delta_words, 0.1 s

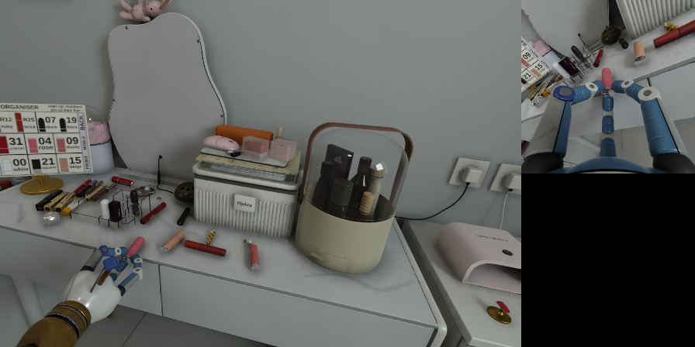R -247 408 448, 7 11 99, 49 86 -13, 15, tips 0 -16 146, 13 8 147, -15 8 146. Base. Camera 419, 3 39 92, 100 -9 0

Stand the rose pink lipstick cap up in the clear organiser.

R left 1 up 6 near 1 tipnear 2 close 15t500504498i495497497m506497497 B500500500
